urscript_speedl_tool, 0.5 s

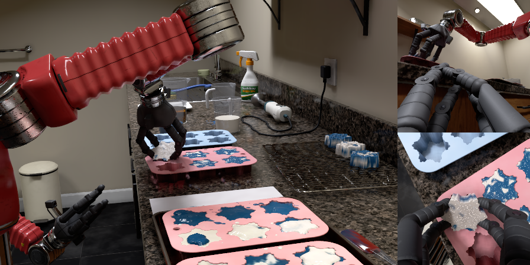R -101 330 1238, 11 91 39, 95 2 -30, 37, tips 18 -26 147, 18 27 147, -18 30 146, -18 -28 146. L -274 433 1157, 66 -68 -31, -43 0 -90, 0, tips 18 -25 137, 18 -32 156, -18 -9 156, -18 9 156. Camera 1293, -1 23 97, 100 4 0

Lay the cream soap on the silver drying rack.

speedl(in_tool([0.009, -0.001, -0.013, 0.00, 0.00, 0.00]), a=5) # right
rq_move(210) # right
set_thumb([0.000, 0.001, 0.000]) # right
set_index([0.000, 0.001, -0.001]) # right
set_middle([0.000, 0.007, 0.001]) # right
set_ring([0.000, -0.004, 0.002]) # right
speedl(in_tool([0.000, 0.000, 0.000, 0.00, 0.00, 0.00]), a=5) # left
rq_move(255) # left
set_thumb([0.000, -0.008, -0.006]) # left
set_index([0.000, 0.001, -0.002]) # left
set_middle([0.000, 0.000, 0.000]) # left
set_ring([0.000, 0.000, 0.000]) # left
